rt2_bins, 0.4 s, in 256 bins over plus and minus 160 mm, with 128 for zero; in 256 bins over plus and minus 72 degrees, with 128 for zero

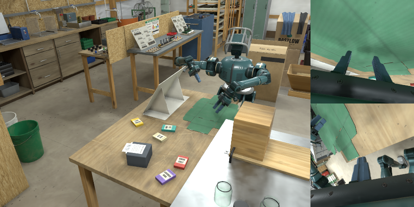R 387 -205 903, 28 63 -73, -29 -67 -69, 0. L 679 47 834, 34 -48 -81, 81 58 -1, 53. Base. Camera 2199 507 1696, -75 -48 -46, -52 85 -4

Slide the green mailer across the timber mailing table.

0 128 128 128 128 128 128 254 132 127 113 128 128 128 184 128 128 128
